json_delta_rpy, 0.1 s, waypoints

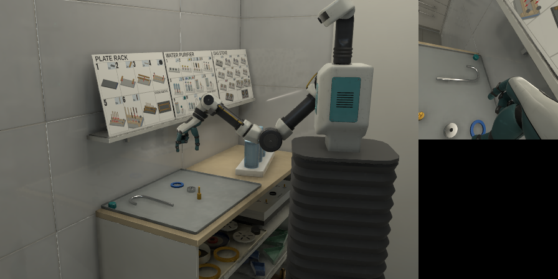R 595 -132 203, 0 0 -100, 87 48 0, 47, tips 15 4 125, 15 89 126, 6 44 74, -10 41 66, -21 39 59. Base. Camera 183 1514 654, 18 -95 -24, -98 -19 0

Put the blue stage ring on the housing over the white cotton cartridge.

{"arm": {"position": {"x": 31.9, "y": -13.6, "z": -71.5}, "rotation": {"roll": 0.0, "pitch": -0.6, "yaw": -3.0}, "thumb": {"thumb_x": 0.0, "thumb_y": -0.2, "thumb_z": 0.0}, "index": {"index_x": 0.0, "index_y": 0.2, "index_z": 0.0}, "middle": {"middle_x": 0.0, "middle_y": 0.0, "middle_z": 0.1}, "little": {"little_x": -0.2, "little_y": 0.5, "little_z": -0.6}}, "base": {"forward": -0.1, "left": 0.0, "turn_left": 0.0}}
